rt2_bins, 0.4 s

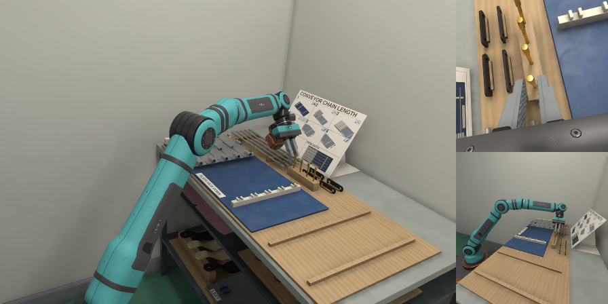R 749 560 103, 25 -59 -77, -92 -39 1, 15. Camera 266 -774 705, 14 90 -40, 99 -13 7

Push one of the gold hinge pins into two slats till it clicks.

0 128 127 138 128 128 128 255
